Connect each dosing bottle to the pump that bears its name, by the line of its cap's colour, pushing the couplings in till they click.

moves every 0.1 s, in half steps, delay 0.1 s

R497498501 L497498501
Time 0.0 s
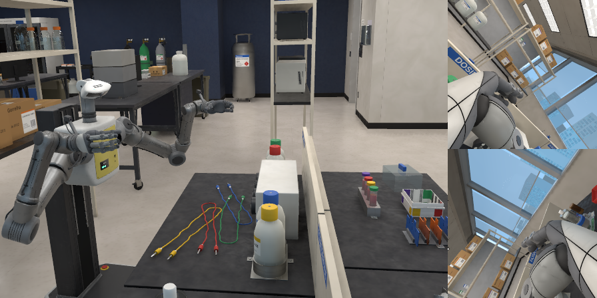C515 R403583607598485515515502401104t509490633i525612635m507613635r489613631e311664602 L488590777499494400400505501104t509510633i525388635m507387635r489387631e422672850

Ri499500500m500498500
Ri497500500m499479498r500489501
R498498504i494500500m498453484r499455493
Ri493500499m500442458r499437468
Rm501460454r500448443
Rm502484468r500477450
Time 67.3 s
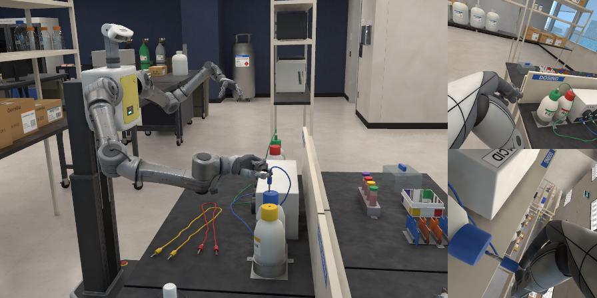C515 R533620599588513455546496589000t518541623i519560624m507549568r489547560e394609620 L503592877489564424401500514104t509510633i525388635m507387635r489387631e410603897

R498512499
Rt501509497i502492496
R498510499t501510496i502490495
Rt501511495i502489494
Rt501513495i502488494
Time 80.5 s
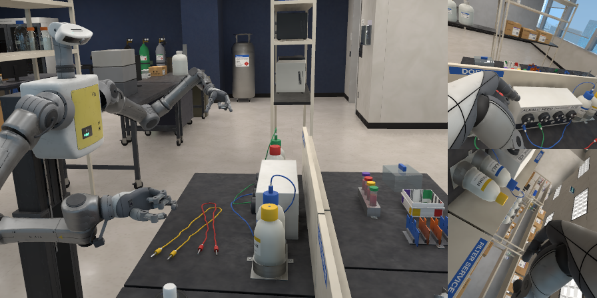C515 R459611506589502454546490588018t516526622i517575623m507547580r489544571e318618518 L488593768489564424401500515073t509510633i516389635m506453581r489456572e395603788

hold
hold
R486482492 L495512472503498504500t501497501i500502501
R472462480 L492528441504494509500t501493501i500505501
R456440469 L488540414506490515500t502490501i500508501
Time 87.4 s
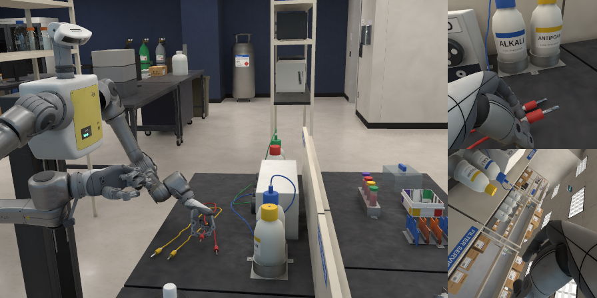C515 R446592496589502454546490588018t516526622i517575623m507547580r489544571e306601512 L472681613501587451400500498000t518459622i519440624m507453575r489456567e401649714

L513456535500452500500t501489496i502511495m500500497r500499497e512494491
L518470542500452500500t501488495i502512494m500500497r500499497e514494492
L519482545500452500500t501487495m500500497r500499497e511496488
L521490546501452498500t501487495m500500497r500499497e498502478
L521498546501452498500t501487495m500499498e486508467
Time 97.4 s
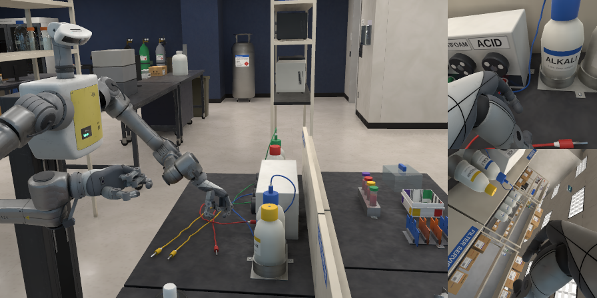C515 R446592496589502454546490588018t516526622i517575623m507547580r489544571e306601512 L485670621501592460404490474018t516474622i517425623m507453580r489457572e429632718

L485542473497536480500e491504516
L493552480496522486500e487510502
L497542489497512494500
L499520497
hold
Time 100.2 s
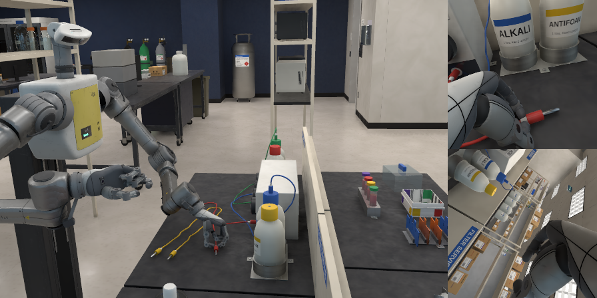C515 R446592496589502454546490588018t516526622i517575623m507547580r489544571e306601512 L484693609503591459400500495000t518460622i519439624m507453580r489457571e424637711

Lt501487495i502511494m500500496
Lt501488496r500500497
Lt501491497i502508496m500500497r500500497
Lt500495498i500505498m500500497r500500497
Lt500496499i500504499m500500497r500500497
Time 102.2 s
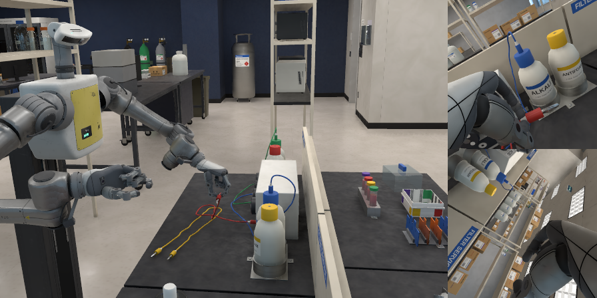C515 R446592496589502454546490588018t516526622i517575623m507547580r489544571e306601512 L490647626516597483404519520000t518458622i519440623m507452568r489454560e443615725

L534464601523518483500t501488495e507438586
L532468600523518483500t501492497i502508496e500440587
L531470601523520483500t500495498i501505498e492438585
L531470601523520483500t500495498e486436584
L533468602524520481500t500495498
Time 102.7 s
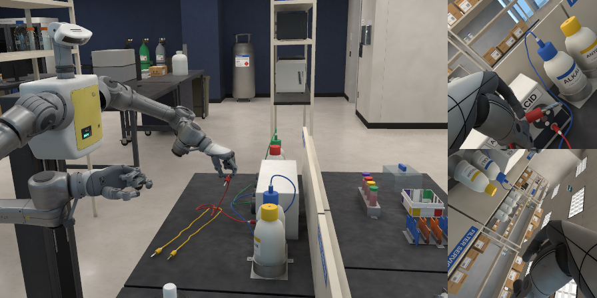C515 R446592496589502454546490588018t516526622i517575623m507547580r489544571e306601512 L499639652530595499413528541000t518459622i519440623m507452568r489454560e444599749

L533470602524520481500
L533470602524518481500
L531472601523518483500t501493498i501506497e467434569
L531470601524520481500t501492497i502508496
L533470602524520481500t501494498i501505498
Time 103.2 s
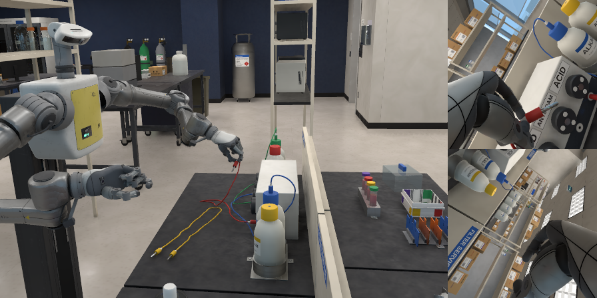C515 R446592496589502454546490588018t516526622i517575623m507547580r489544571e306601512 L510630682549586514429530564000t518459622i519440623m507452568r489454560e434579773

L532472604523520483500i501506497
L532472604523518483500t501493498i501507497
L531470601524518481500t501491497i501508496
L533472602524520481500t501490496i502510495
L532474604523520483500t501489496i502511495e457458533
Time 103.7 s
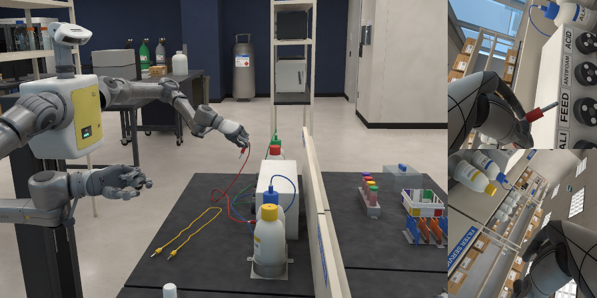C515 R446592496589502454546490588018t516526622i517575623m507547580r489544571e306601512 L518623706564574521445525580000t518458622i519439624m507452568r489454560e424569784

L532472604521518482500t501488495i502512494
L533472602520518484500t501488495
L533472602520518484500t501489496
L538472601520518484500t501488495
L544476599520516484500t501488495
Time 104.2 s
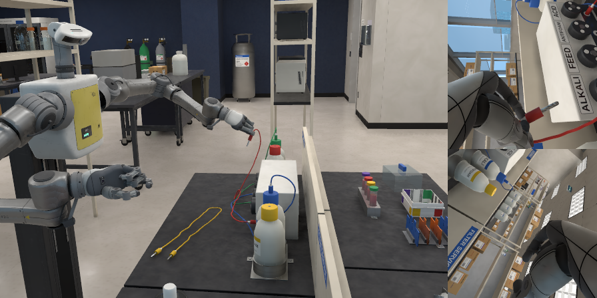C515 R446592496589502454546490588018t516526622i517575623m507547580r489544571e306601512 L529614736579558522465513593000t518458622i519440623m507452568r489454560e411564792

L557484591520516484500t501488495
L570492580520514484500t501488495
L583502557517514486500t501488495
L587510532516510488500t501488495
L577514510508506493500t501488496
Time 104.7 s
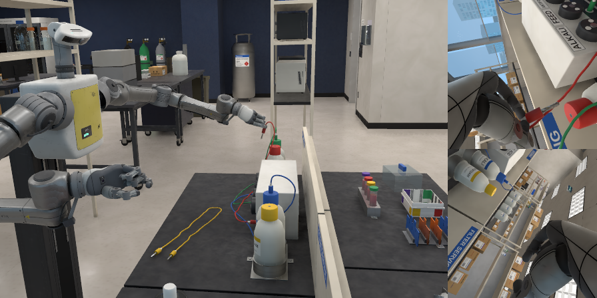C515 R446592496589502454546490588018t516526622i517575623m507547580r489544571e306601512 L549613754588544518479501598000t518458622i519440623m507452568r489454560e418579786

L557512497t501488496
L526504494t501488495
L505498496501498498500t501487495i502512494
Lt501491497i502509496
Lt501495498i501506497
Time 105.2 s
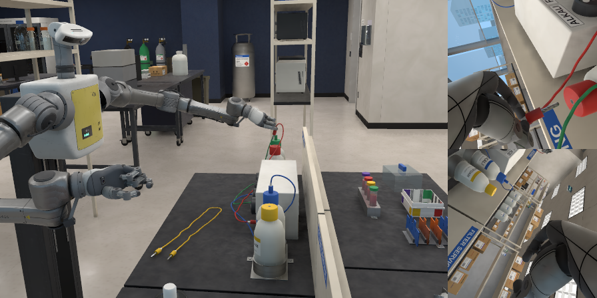C515 R446592496589502454546490588018t516526622i517575623m507547580r489544571e305601512 L557615753589542519480500598000t518458622i519440624m507452568r489454560e424582781

hold
L500498500
Lt501494498
hold
L496496498
hold
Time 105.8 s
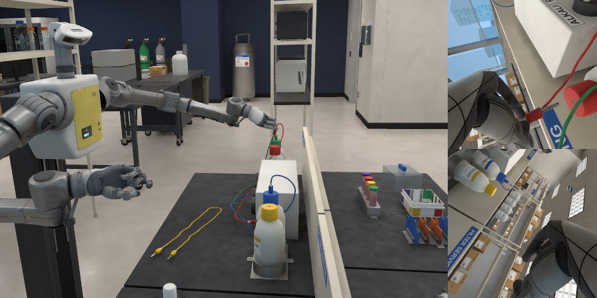C515 R446592496589502454546490588018t516526622i517575623m507547580r489544571e306601512 L557615753589542519479500598000t518459622i519440624m507452568r489454560e424582781

hold
L497500501
L496504500500500488500
L493508501498500478500
L492512502497500473500t501493498
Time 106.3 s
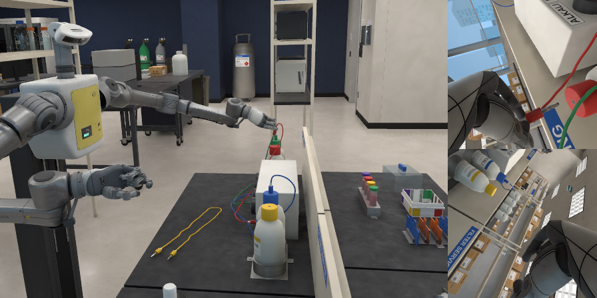C515 R446592496589502454546490588018t516526622i517575623m507547580r489544571e306601512 L557615753591536518480502598000t518459622i519440624m507452568r489454560e422589780

L494512503498500471500t501491497i502508496
L494514503499500470500t501490497i502509496
L494512503499498472500t501489496i502510495
L495508502501498482500t501488495i501512494
Lt501490496i501511495
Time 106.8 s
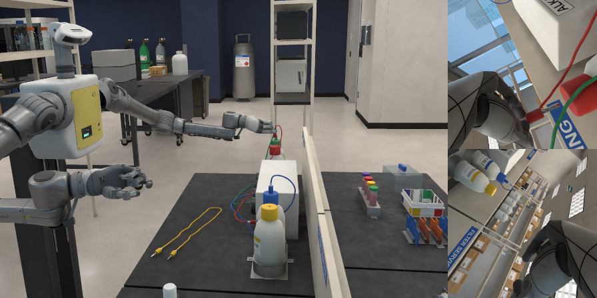C515 R446592496589502454546490588018t516526622i517575623m507547580r489544571e306601512 L556618754597516518481508598000t518458622i520440624m507452568r489454560e418607773

Lt501493498i501507497m500499500
Lt500494498i501506497
hold
hold
L497496501498500499500
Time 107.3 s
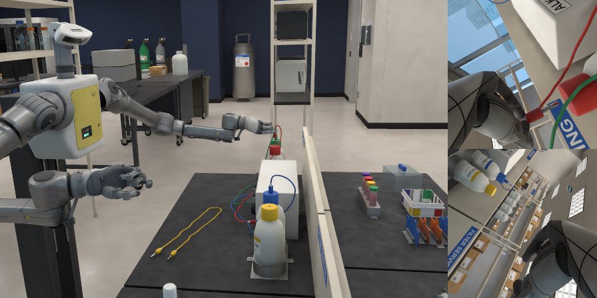C515 R446592496589502454546490588018t516526622i517575623m507547580r489544571e306601512 L556618753597515518481508598000t518459623i519439624m507451568r489454560e417610772

L496496503
hold
hold
hold
L498502499
L498506499
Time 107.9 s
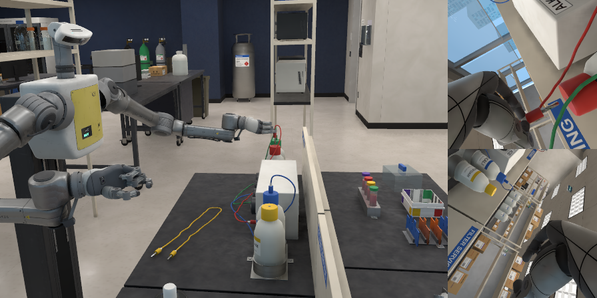C515 R446592496589502454546490588018t516526622i517575623m507547580r489544571e306601512 L556618754597514518481508598000t518459623i519439624m507451568r489454560e417610771

L498506499
L497506501
L497508501
L497512501
L497512501
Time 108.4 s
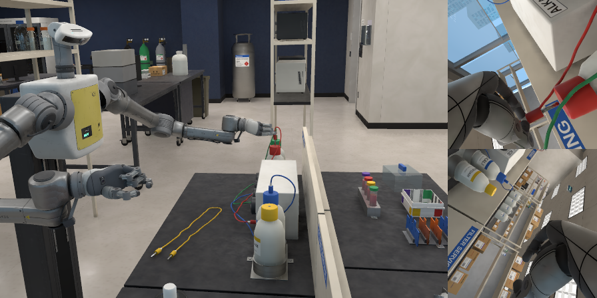C515 R446592496589502454546490588018t516526622i517575623m507547580r489544571e306601512 L556620753597514518481508598000t518459623i519439624m507451568r489454560e417611771

L499512502
hold
L498500499
hold
hold
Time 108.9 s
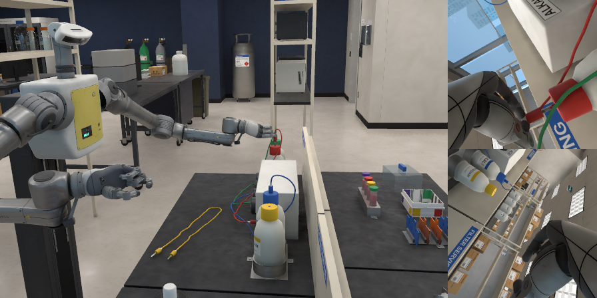C515 R446592496589502454546490588018t516526622i517575623m507547580r489544571e306601512 L556622753597514518481508598000t518459623i519439624m507451568r489454560e417613769

L496510500503500499500
L494522499504500497500
L496524500
L497528501t501492497i502508496
L499534502t501490497i502509496
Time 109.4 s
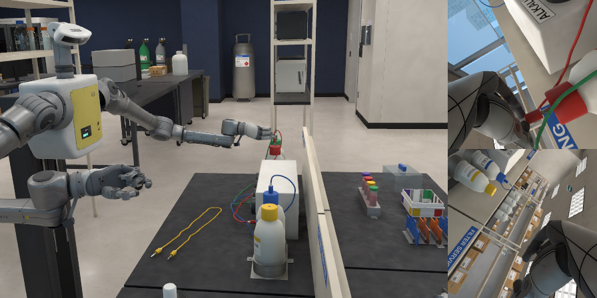C515 R445592496589502454546490588018t516526622i517575623m507547580r489544571e306601512 L555624753598512518481507598000t518459623i519439624m507451568r489454560e417615767

L501540503t501489496i502511495
L499546502t501487494i502512494
L496546503t501486493i502513493
Lt502485494i503514493
Lt502485494
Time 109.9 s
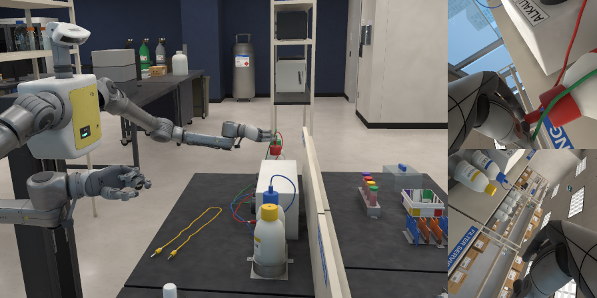C515 R445592495589502454546490588018t516526622i517575623m507547580r489544571e306601512 L556627753598512518481507598000t518460623i519440624m507451568r489454560e418616765

L498532504t502485494
L496506503t502484493
L494500503t502484493
L495496502t502485493
L495496502t502485494
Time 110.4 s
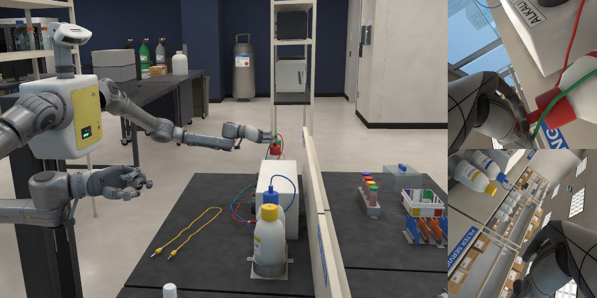C515 R446592496589502454546490588018t516526622i517575623m507547580r489544571e306601512 L556628753597513518481507598000t518458623i522440625m507451568r489454560e417617766

L495496502t502485494
Lt502486494
Lt502486494
Lt502486494
Lt500493496i499509494m500501503r500501502
Lt499506498i498497497m500501506r500503506
Lt498515500i497487499m499502511r500501508
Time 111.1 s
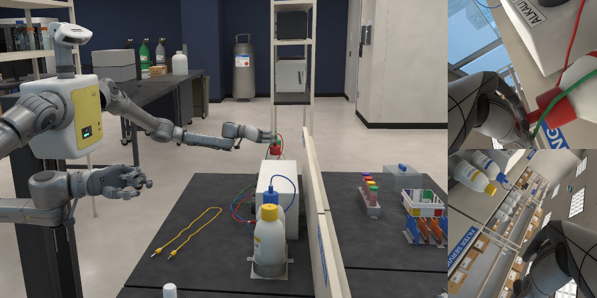C515 R446592496589502454546490588018t516526622i517575623m507547580r489544571e306601512 L556628753597513518481507598000t518458623i521440624m507452569r489455561e417616766

Lt497516500i497484500r500500507
Lt498511501i497489501m500500506r500500506
Li499496500
Lt500501500m500500501
hold
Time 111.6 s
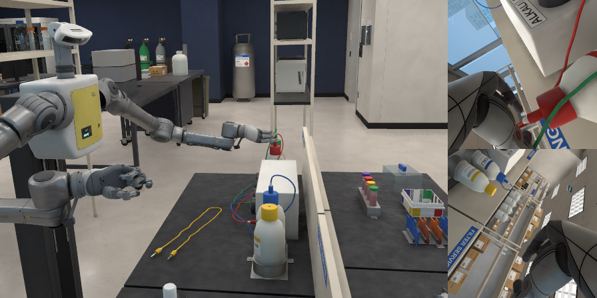C515 R446592496589502454546490588018t516526622i517575623m507547580r489544571e306601512 L556628753597513518481507598018t516474622i517425624m507453580r489456572e417616766

hold
L493498501
L474494497
L451490494
L422482492496498503500
L402474492494496506500
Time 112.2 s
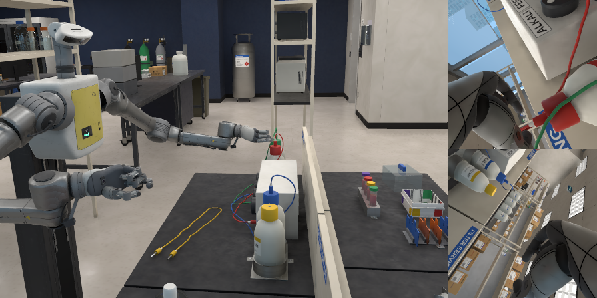C515 R446592496589502454546490588018t516526622i517575623m507547580r489544571e306601512 L546626752597514519480508598018t516474622i518425624m507453580r489456572e407617772

L391462495489494512500
L389456498483494518500
L391454495480492521500
L395454483479492522500
L405460457480492523500
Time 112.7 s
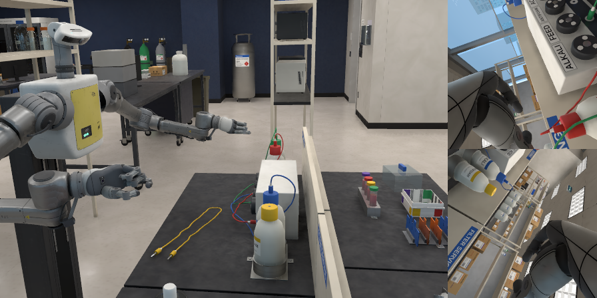C515 R446592496589502454546490588018t516526622i517575623m507547580r489544571e306601512 L518617750592533522471518594018t516474622i518425624m507453580r489456572e384601792

L420470429479492525500
L445486406478490524500
L464496391478490524500
L478502387478490527500
L485504387478490527500
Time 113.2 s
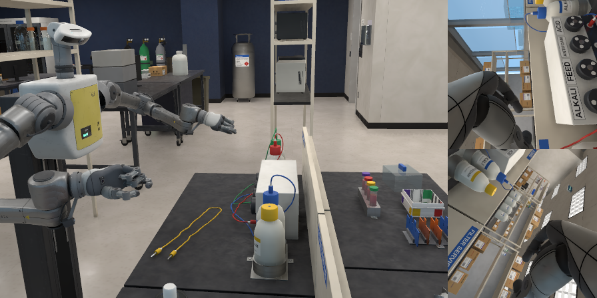C515 R446592496589502454546490588018t516526622i517575623m507547580r489544571e306601512 L504614728581554521459527587019t516474622i518425624m507453580r489456572e387587797

L486506388476490528500
L486506385476490528500
L485508387476490528500
L483510386476490528500
L478516390476490528500e573554429
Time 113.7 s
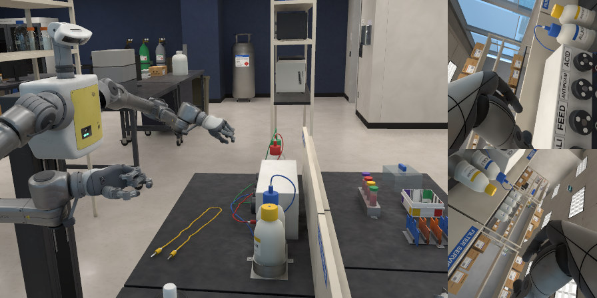C515 R446592496589502454546490588018t516526622i517575623m507547580r489544571e306601512 L500618695561578514442532575019t516474622i518425624m507453580r489456572e412597783

L474522394477490529500e564556426
L466530399476490528500e550560422
L459538404477490526500e535564423
L452544409477488526500
L448550417476488528500
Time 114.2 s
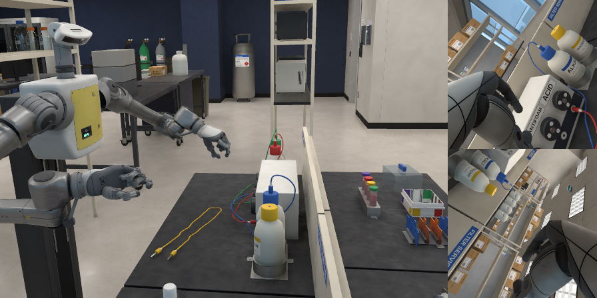C515 R446592496589502454546490588018t516526622i517575623m507547580r489544571e306601512 L490628668538592501427530561019t516474622i518425624m507453580r489456572e424613763

L445554422476490528500
L444556424477490526500
L444558424477490526500
L442558423477490526500e470560434
L442558423477490526500e467556436
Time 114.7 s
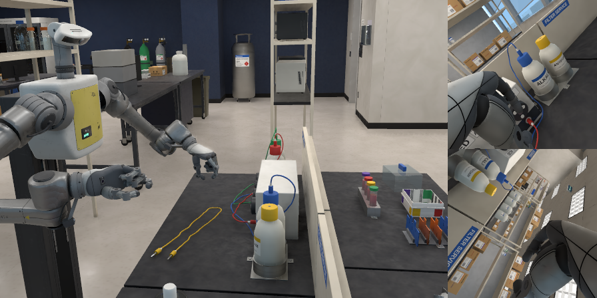C515 R446592496589502454546490588018t516526622i517575623m507547580r489544571e306601512 L474643646516597483415522548019t516474622i518425624m507453580r489456572e418631745

L444558424478490524500
L442558423479490525500
L443558425479490525500
L445564426479490522500
L448568428480490521500
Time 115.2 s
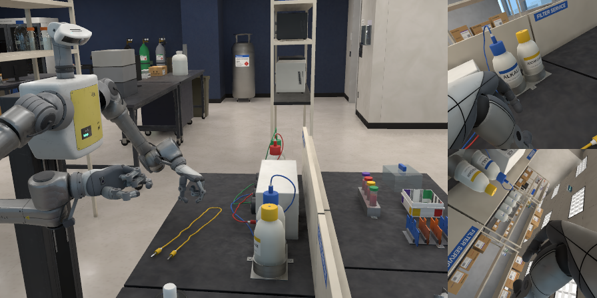C515 R446592496589502454546490588018t516526622i517575623m507547580r489544571e306601512 L459659624496594465407510536019t516474622i518425624m507453580r489456572e405645728

L452576433481490522500e442534452
L458582443482492520500
L474580460486494513500
L486566476492498507500
L494538490
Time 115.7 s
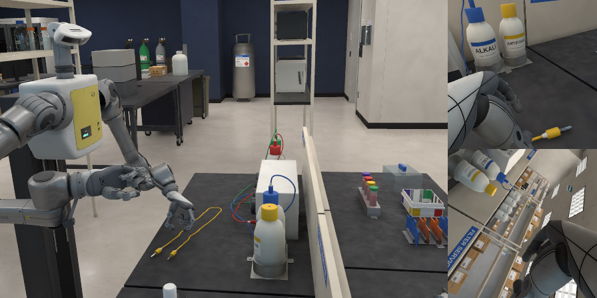C515 R446592496589502454546490588018t516526622i517575623m507547580r489544571e306601512 L450679609485587453405500530019t516474622i518425624m507453580r489456572e392652718

L497514501
hold
hold
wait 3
L500498504
hold
